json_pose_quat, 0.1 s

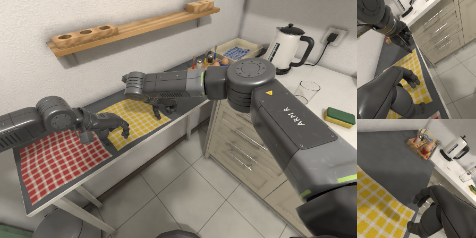R 562 -53 42, 0 0 -100, 56 -83 0, 42, tips 15 18 124, 24 76 125, 6 75 125, -10 40 66, -21 39 60. L 464 133 42, -1 0 -100, -58 81 1, 42, tips 15 -18 125, 24 -75 125, 6 -75 125, -10 -41 66, -22 -39 60. Base. Head -11 46. Camera 80 -14 521, 67 -14 -73, -20 -98 0
{"right": {"position": [0.562, -0.053, 0.042], "rotation": [0.002, -0.956, -0.294, 0.002], "gripper": 0.042, "thumb": [0.015, 0.018, 0.124], "index": [0.024, 0.076, 0.125], "middle": [0.006, 0.075, 0.125], "ring": [-0.010, 0.040, 0.066], "little": [-0.021, 0.039, 0.060]}, "left": {"position": [0.464, 0.133, 0.042], "rotation": [0.002, 0.304, -0.953, -0.003], "gripper": 0.042, "thumb": [0.015, -0.018, 0.125], "index": [0.024, -0.075, 0.125], "middle": [0.006, -0.075, 0.125], "ring": [-0.010, -0.041, 0.066], "little": [-0.022, -0.039, 0.060]}, "base": [0.000, 0.000, 0.000], "head": [-0.199, 0.801]}

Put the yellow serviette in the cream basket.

{"right": {"position": [0.562, -0.053, 0.028], "rotation": [0.007, -0.956, -0.294, 0.004], "thumb": [0.015, 0.019, 0.124]}, "left": {"position": [0.465, 0.132, 0.029], "rotation": [0.000, 0.304, -0.953, -0.001], "index": [0.024, -0.076, 0.125], "little": [-0.021, -0.039, 0.060]}, "head": [-0.201, 0.803]}
